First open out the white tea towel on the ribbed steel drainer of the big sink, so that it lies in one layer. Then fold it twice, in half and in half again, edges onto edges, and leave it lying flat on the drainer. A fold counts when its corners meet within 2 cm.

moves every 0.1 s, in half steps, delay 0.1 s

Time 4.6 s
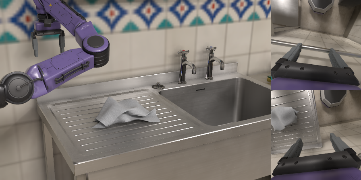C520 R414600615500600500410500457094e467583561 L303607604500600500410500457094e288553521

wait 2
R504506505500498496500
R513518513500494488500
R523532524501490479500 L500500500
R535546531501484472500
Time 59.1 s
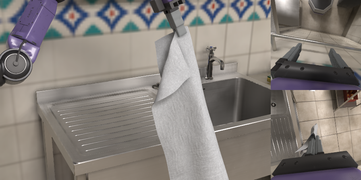C520 R534560519541591495542476412002e437528557 L303590604500600500410500457094e288536521

hold
hold
hold
hold
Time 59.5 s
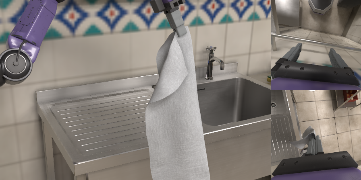C520 R534560519541591494542476412002e437528557 L303590604500600500410500457094e288536521

hold
hold
hold
hold
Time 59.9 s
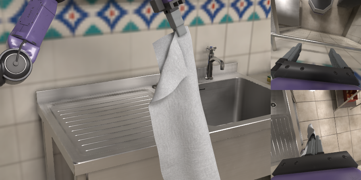C520 R534560519541591494542476412002e437528557 L303590604500600500410500457094e288536521

hold
hold
hold
hold
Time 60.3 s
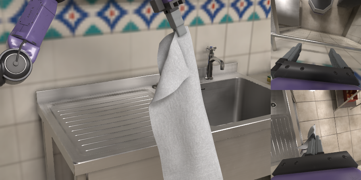C520 R534560519541591494542476412002e437528557 L303590604500600500410500457094e288536521

hold
hold
hold
hold
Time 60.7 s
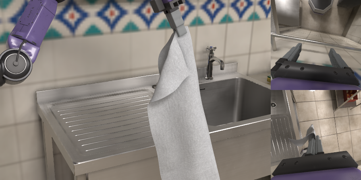C520 R534560519541591494542476412002e437528557 L303590604500600500410500457094e288536521

hold
hold
hold
hold
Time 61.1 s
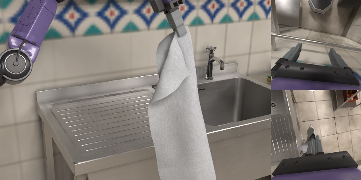C520 R534560519541591494542476412002e437528557 L303590604500600500410500457094e288536521

hold
hold
hold
hold
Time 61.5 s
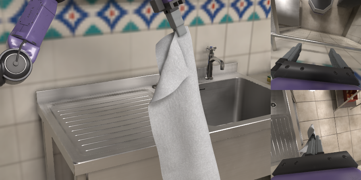C520 R534560519541591494542476412002e437528557 L303590604500600500410500457094e288536521

hold
hold
hold
hold
